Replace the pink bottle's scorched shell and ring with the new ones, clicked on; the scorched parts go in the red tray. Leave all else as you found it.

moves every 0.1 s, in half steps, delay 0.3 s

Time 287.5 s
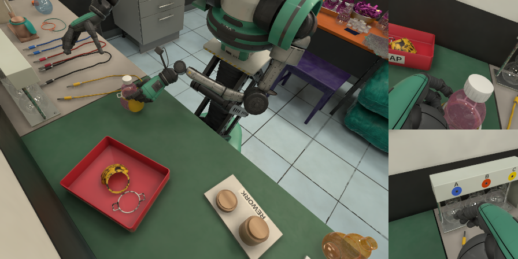C553 R413622422509576436401500485096t515488623i521606624m504607625r488607622l472605602e454583539 L453659411422560521528502596034t523486624i520419626m506457571r490459563l479461557e578647400

Ll500500499
hold
hold
L500506500t496498499i499503499
L500504500t496499500m500500501
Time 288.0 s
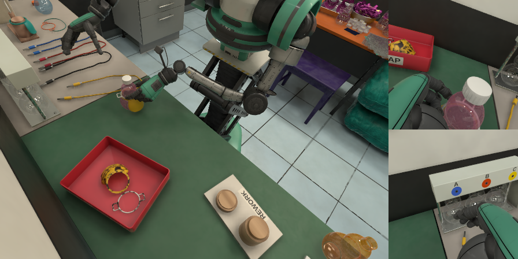C553 R412622422509576436401500485096t515488623i521606624m504607625r488607622l472605602e454583539 L453658411422559521528503596034t519487625i516420626m506457568r490459561l479460556e578647400

L500502500501500497500i499502500r500500501l501500501
L502500499t496499500m500500502r500500502
Li499501500m500500502l500501502
Lt497500500m500500502
Lr500500501
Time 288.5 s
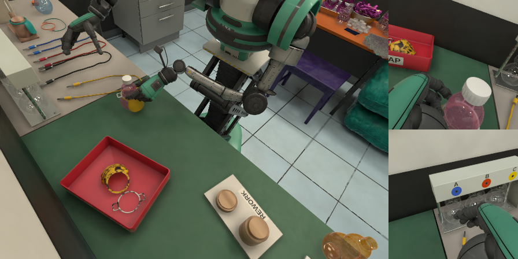C553 R412622422509576436401500485096t515488623i521606624m504607625r488607622l472605602e454583539 L452657411423560521528502596034t518487625i516420626m506457569r490459562l479460556e577647400

Lt498500500m500500501r500500501
hold
L500500500t499500500
L500496500t500501500i500499500m500500499r500500499
Lt500502500i500498500
Lt500503500i500497500
R500500500 Lt500503500i500497500
Lt500506500i500494500m500500501r500500501
